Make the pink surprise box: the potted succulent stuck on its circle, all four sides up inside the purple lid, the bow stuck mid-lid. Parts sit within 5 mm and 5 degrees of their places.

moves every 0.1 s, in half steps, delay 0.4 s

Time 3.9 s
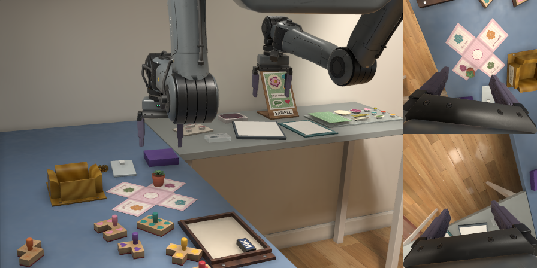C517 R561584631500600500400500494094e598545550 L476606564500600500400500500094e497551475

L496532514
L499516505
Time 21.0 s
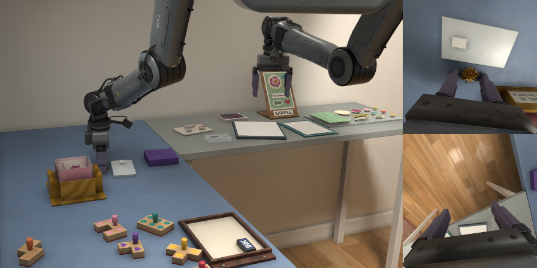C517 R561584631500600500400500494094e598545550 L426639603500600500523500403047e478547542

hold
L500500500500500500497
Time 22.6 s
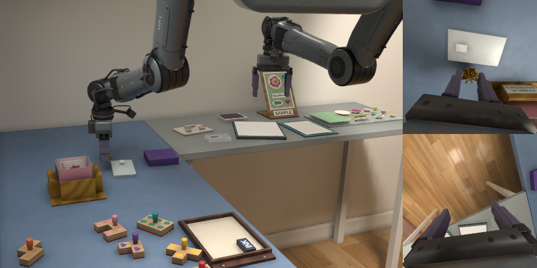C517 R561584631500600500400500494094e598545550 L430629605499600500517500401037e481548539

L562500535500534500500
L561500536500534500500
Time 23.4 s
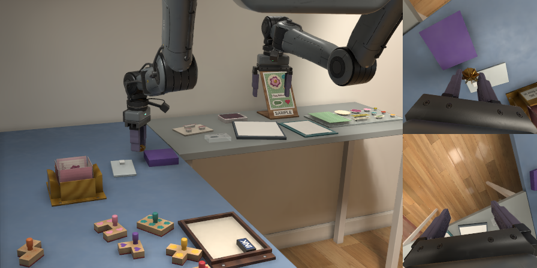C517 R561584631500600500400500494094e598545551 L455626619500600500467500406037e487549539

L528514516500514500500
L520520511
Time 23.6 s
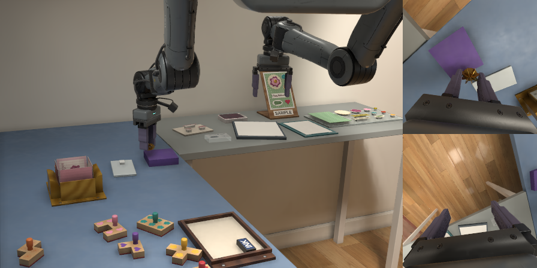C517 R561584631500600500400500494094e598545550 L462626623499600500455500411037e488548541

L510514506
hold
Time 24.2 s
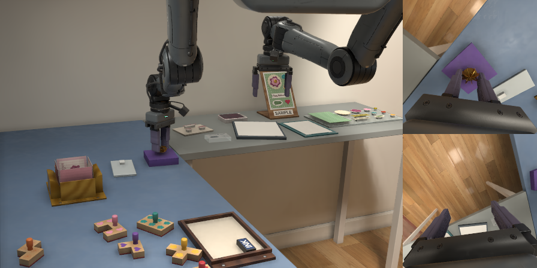C517 R561584631500600500400500494094e598545550 L471630628500600500442500419037e491545546

L499514503
L499514503
L500512500
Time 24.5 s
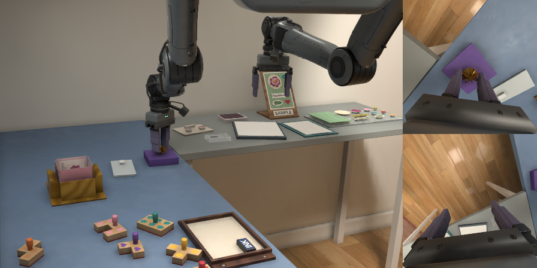C517 R561584631500600500400500494094e598545550 L471630628500600500442500419037e491546546

L499508498
hold
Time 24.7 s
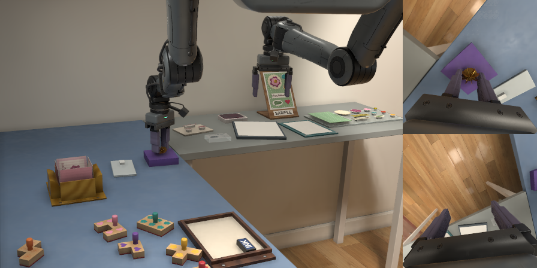C517 R561584631500600500400500494094e598545550 L470631628500600500442500419037e491545546

L499502498
L499500498
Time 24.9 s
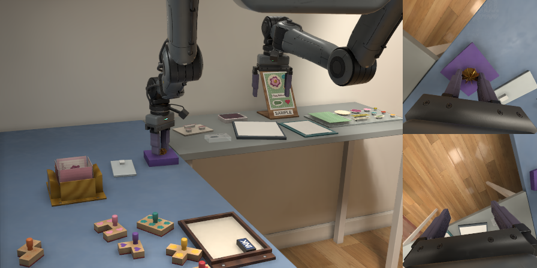C517 R561584631500600500400500494094e598545550 L470633628500600500442500419037e490545547

L500496500
L500490500
L500476500
L500466500
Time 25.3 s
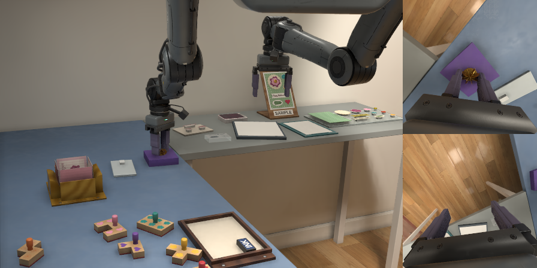C517 R561584631500600500400500494094e598545550 L470633628500600500442500419037e490545548

L500474500
hold
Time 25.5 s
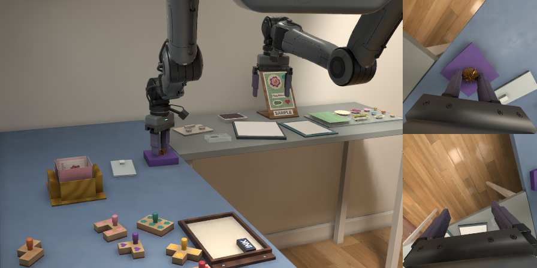C517 R561584631500600500400500494094e598545550 L470633628500600500442500419037e490545547

hold
hold
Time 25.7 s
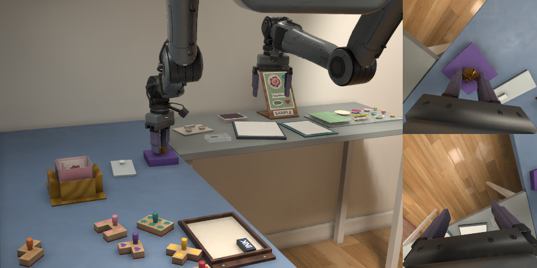C517 R561584631500600500400500494094e598545550 L470630628500600500442500419037e491545546

L501498502
hold
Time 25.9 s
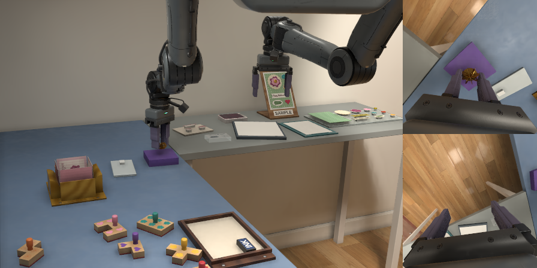C517 R561584631500600500400500494094e598545550 L470627628500600500442500419037e490546545

hold
hold
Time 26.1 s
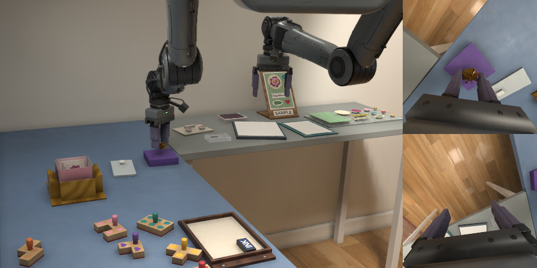C517 R561584631500600500400500494094e598545550 L470627628500600500442500419037e490546545

L500514500
L500526500
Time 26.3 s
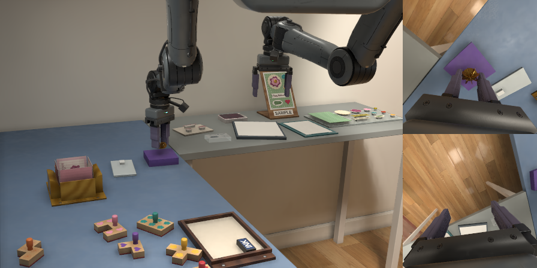C517 R561584631500600500400500494094e598545550 L470627628500600500442500419037e490546545

L500524500
L500516500
L500514500
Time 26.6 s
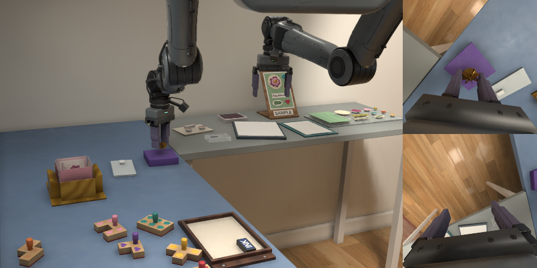C517 R561584631500600500400500494094e598545550 L470627628500600500442500419037e490546545

L500514500
hold
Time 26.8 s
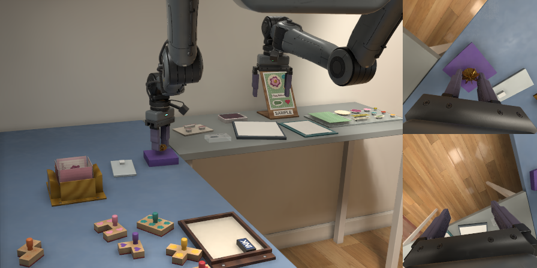C517 R561584631500600500400500494094e598545550 L471630628500600500442500419037e491545546

hold
L499502498
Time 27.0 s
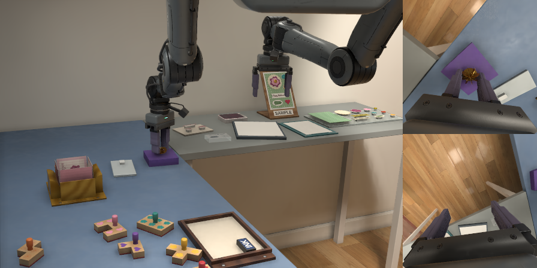C517 R561584631500600500400500494094e598545550 L471632628500600500442500419037e491545547

L499498498
L499494498
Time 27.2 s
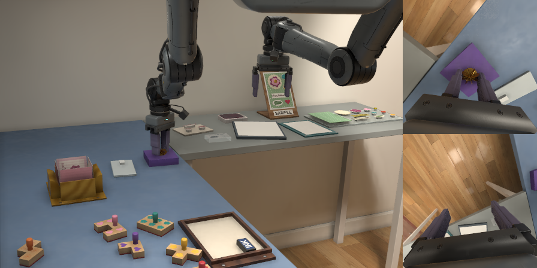C517 R561584631500600500400500494094e598545550 L471633628500600500442500419037e490544548

L500488500
L501476502
L500466500
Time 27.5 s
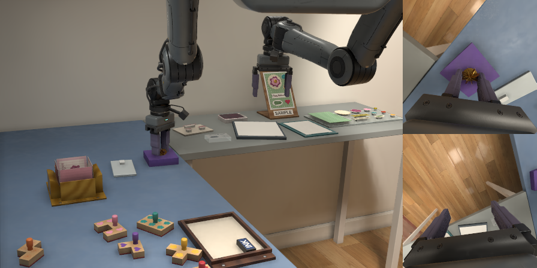C517 R561584631500600500400500494094e598545550 L471633628500600500442500419037e490545548

L500476500
L500492500
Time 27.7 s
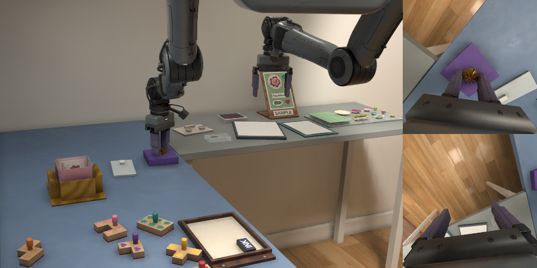C517 R561584631500600500400500494094e598545550 L470632628500600500442500419037e491545547

L500498500
hold
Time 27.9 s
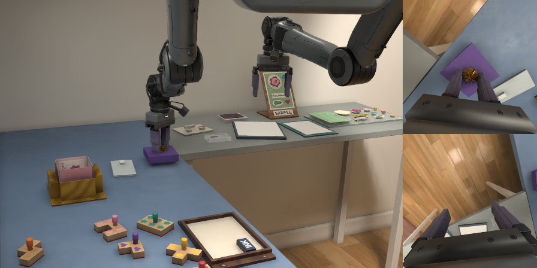C517 R561584631500600500400500494094e598545550 L471630628500600500442500419037e491545546

hold
hold
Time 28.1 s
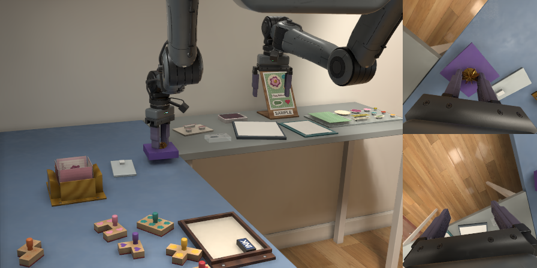C517 R561584631500600500400500494094e598545550 L471627628500600500442500419037e491546545

L499474498
L494446494
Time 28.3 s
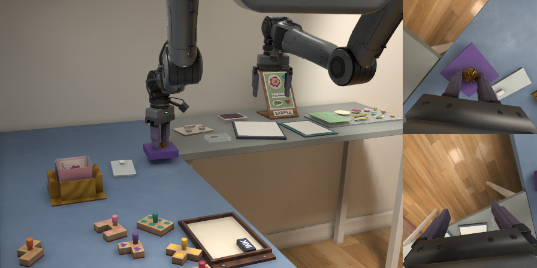C517 R561584631500600500400500494094e598545550 L470627628500600500442500419037e491546545

L482430481
L467426464
L453438447
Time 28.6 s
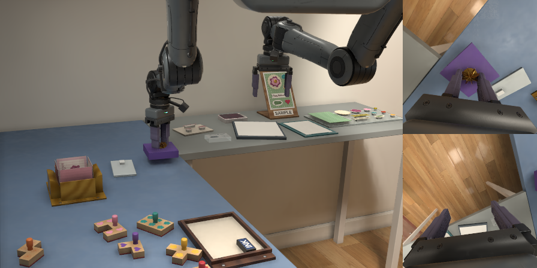C517 R561584631500600500400500494094e598545550 L470627628500600500442500419037e490546545

L443458434500498500500
L438480425500496500500
